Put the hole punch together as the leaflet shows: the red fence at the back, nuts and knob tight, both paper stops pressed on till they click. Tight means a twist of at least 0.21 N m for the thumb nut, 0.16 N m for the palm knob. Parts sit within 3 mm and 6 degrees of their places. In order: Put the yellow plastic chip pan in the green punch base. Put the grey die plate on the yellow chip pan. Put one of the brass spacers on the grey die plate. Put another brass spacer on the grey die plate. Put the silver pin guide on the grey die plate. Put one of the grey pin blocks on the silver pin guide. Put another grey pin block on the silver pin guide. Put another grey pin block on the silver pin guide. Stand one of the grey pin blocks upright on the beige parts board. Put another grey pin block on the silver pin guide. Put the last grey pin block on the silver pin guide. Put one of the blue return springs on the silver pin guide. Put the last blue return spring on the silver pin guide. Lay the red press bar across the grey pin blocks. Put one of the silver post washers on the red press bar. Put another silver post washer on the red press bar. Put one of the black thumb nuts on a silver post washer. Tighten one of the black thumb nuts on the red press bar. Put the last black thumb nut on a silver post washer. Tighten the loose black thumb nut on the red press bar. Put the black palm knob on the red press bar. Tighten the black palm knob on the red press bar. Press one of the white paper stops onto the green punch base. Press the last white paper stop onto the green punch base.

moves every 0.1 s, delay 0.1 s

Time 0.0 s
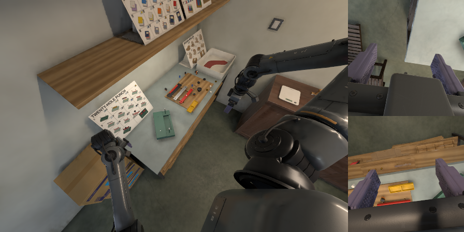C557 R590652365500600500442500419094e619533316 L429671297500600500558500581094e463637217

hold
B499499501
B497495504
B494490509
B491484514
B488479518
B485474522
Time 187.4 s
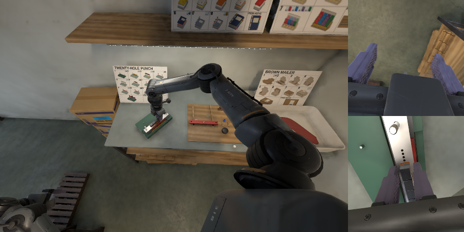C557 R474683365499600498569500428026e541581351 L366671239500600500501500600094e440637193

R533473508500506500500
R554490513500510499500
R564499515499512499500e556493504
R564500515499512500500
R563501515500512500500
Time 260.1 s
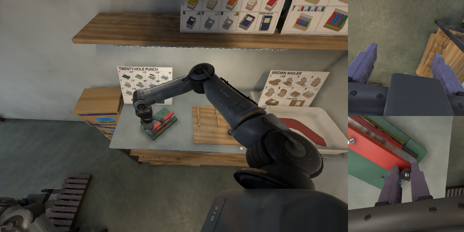C557 R463681339500600500499500400019e530582348 L366670239500600500501500600094e440637193

hold
hold
R500501500499500500515
R500501500499500500512
hold
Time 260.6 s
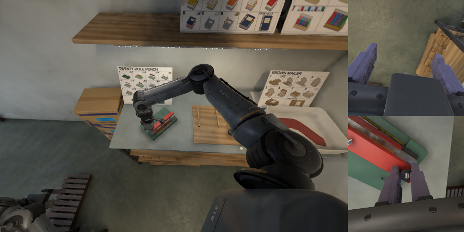C557 R463682339500600499499499400019e530583347 L366670239500600500501500600094e440637193

hold
hold
hold
R501499500
R501489501
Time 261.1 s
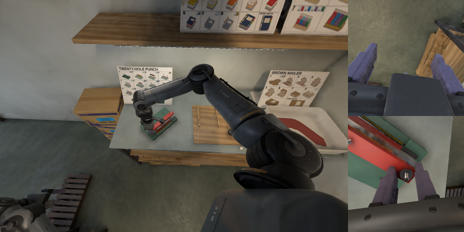C557 R463682339500600499499499400031e530583348 L366670239500600500501500600094e440637193

R503478502
R521477508e524486510
R542483514e543486514 Le501497500
R557491518e555492513
R561497520e559493510
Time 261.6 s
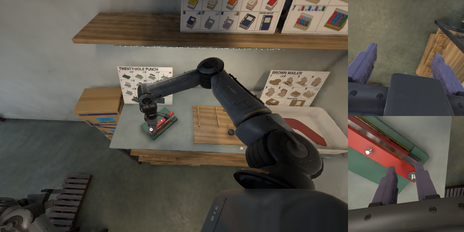C557 R476673343500600499499499400031e547578353 L366670239500600500501500600094e440636193

R562501520
R561502519
R561504520
R561508520
R561510519
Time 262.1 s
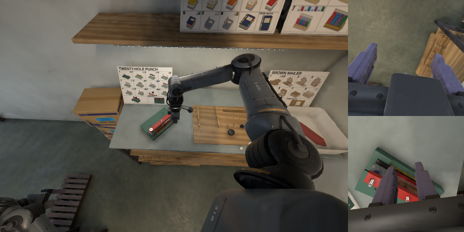C557 R510674354500600499499499400031e580576351 L366669239500600500501500600094e440637193

R560512519
R560512520501500500500
R561512520
R561512520
R560512520
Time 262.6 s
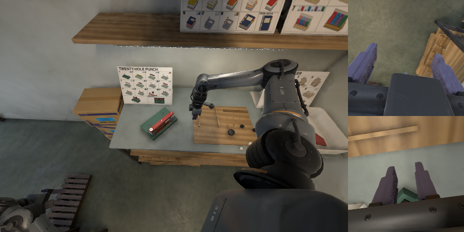C557 R544680365500600500499500400031e606575341 L366670239500600500501500600094e440637193

R559512520
R559512519
R551510517
R541508514
R527508509
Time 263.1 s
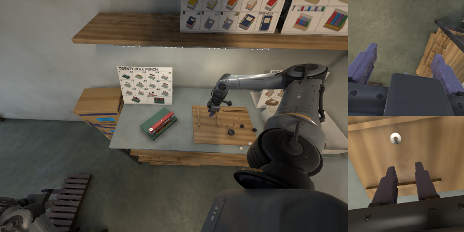C557 R574686374500600500499500400031e617572332 L366670239500600500501500600094e439637193

R515509505
R506506502
hold
hold
R500510499
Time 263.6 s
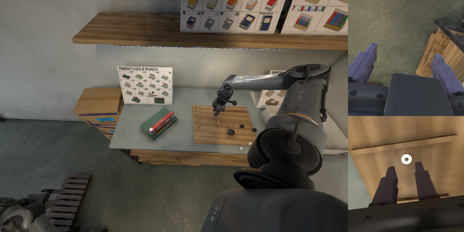C557 R580689376500600500499500400031e617572332 L366670239500600500501500600094e440637193

R500520499
R500525499
R500525500
R500519500
R500512500
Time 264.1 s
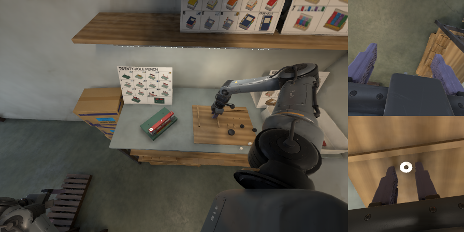C557 R580700376500600500499500400031e611575337 L366669239500600500501500600094e440637193

R500506500
hold
hold
R500500500500500499468
hold
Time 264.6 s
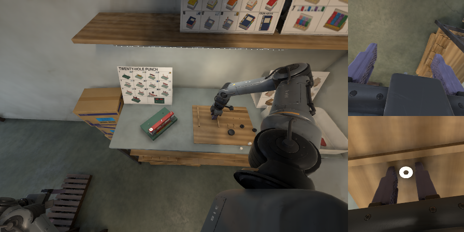C557 R580702376500600500499500400031e610575338 L366670239500600500501500600094e440637193

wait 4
R500500500
hold
hold
hold
R500488500
R498475500
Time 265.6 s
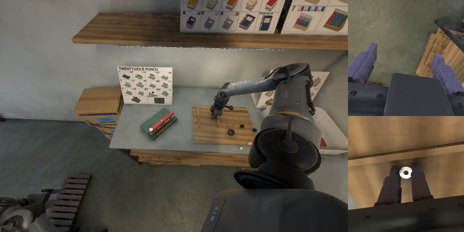C557 R580702376501600500499500400021e611575337 L366669239500600500501500600094e440637193

R491466500
R479462499
R460469498
R445479497
R438485497
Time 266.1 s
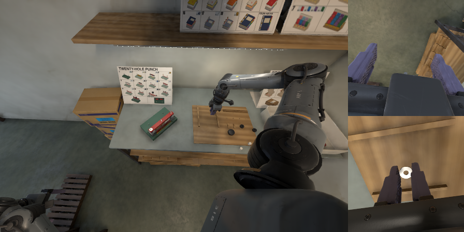C557 R568684376500600500499500400021e611573337 L366670239500600500501500600094e439637193

R438486497
R439487496e463503522
R439487496e458499522
R438487497e455499520
R438488498e451500518
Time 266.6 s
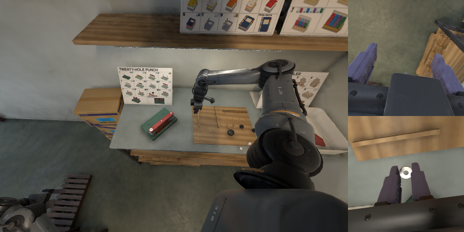C557 R534678374501600500499500400021e590576348 L366671239500600500501500600094e440637193

R439489497
R441491497
R448495496
R458497497
R471498498
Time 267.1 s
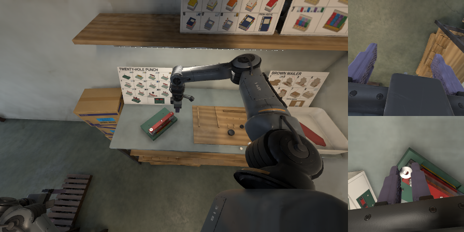C557 R503673373501600500499500400021e565576354 L366670239500600500501500600094e440637193

R481499499
R491500500
hold
hold
hold
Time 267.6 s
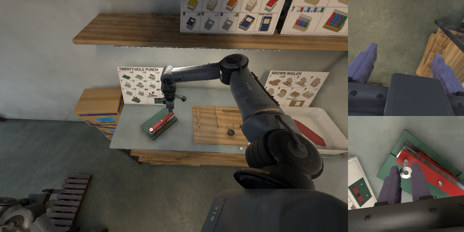C557 R496673372501600500499500400021e560576354 L366670239500600500501500600094e440637193

hold
R500501500
R501503500
R501504500
R501505500
R501505500
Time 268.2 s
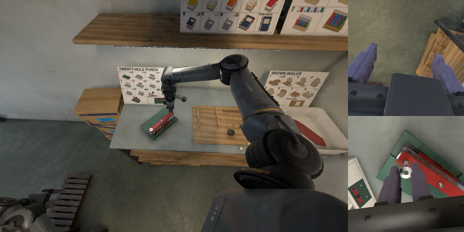C557 R496674372501600500499500400021e560577354 L366670239500600500501500600094e440637193

R501505500
R501505500
R500505500
R500505500
R500506500
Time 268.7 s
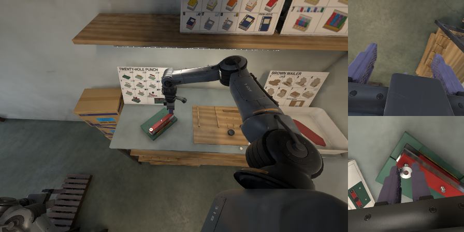C557 R496677372501600500499500400021e560578354 L366670239500600500501500600094e440637193

R500506500
R500505500
R500505500
R500505500
R500505500
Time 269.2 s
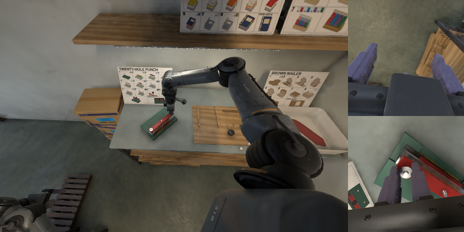C557 R496680372501600500499500400021e559579354 L366670239500600500501500600094e440637193

R500505500
R500505500
R500505500
R500504500
hold
